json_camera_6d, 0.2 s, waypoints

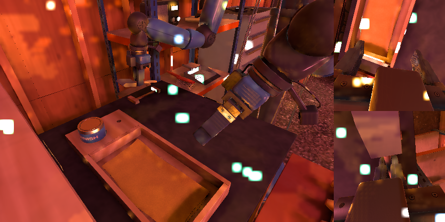R -117 -121 778, -8 83 56, -68 -45 58, 11. L 93 33 379, -52 65 56, 57 -23 79, 94. Base. Camera 416, -2 -83 -56
{"right": {"position": [-0.117, -0.121, 0.778], "rotation": [-0.727, 0.337, -0.599, -0.683, -0.450, 0.576], "gripper": 0.011}, "left": {"position": [0.093, 0.033, 0.379], "rotation": [-0.641, -0.727, 0.246, 0.568, -0.235, 0.789], "gripper": 0.094}, "base": [0.000, 0.000, 0.000]}

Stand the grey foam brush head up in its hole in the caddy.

{"right": {"position": [-0.125, -0.126, 0.744], "rotation": [-0.724, 0.197, -0.660, -0.662, -0.466, 0.587], "gripper": 0.000}, "left": {"position": [0.093, 0.033, 0.379], "rotation": [-0.642, -0.727, 0.245, 0.568, -0.235, 0.789], "gripper": 0.094}, "base": [0.000, 0.000, 0.000]}
